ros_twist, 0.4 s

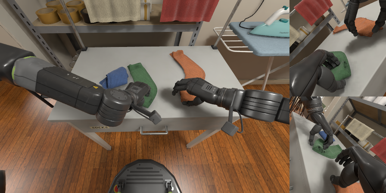R 409 -143 874, 30 34 -89, 58 67 45, 40, tips 15 19 125, 21 74 125, 4 75 125, -13 75 122, -27 77 109. L 418 3 842, 20 -8 -98, -90 38 -22, 46, tips 15 -16 124, 21 -78 125, 4 -78 125, -12 -78 122, -28 -79 109. Base. Head 0 46. Camera 154 -2 1250, 57 0 -82, 0 -100 0

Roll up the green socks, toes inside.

right_twist: {linear: {x: 0.000, y: 0.000, z: 0.000}, angular: {x: 0.00, y: 0.00, z: 0.00}}
right_gripper: {position: 0.040}
right_thumb: {thumb_x: 0.000, thumb_y: 0.000, thumb_z: 0.000}
right_index: {index_x: 0.000, index_y: 0.000, index_z: 0.000}
right_middle: {middle_x: 0.000, middle_y: 0.000, middle_z: 0.000}
right_ring: {ring_x: 0.000, ring_y: 0.000, ring_z: 0.000}
right_little: {little_x: 0.000, little_y: 0.000, little_z: 0.000}
left_twist: {linear: {x: 0.008, y: -0.004, z: 0.001}, angular: {x: 0.00, y: 0.00, z: 0.00}}
left_gripper: {position: 0.032}
left_thumb: {thumb_x: 0.000, thumb_y: -0.015, thumb_z: 0.000}
left_index: {index_x: 0.000, index_y: 0.014, index_z: 0.000}
left_middle: {middle_x: 0.000, middle_y: 0.017, middle_z: 0.000}
left_ring: {ring_x: 0.000, ring_y: 0.017, ring_z: 0.000}
left_little: {little_x: 0.000, little_y: 0.022, little_z: 0.000}
cmd_vel: {linear: {x: 0.000, y: 0.000}, angular: {z: 0.000}}
head: {pan: 0.00, tilt: 0.00}
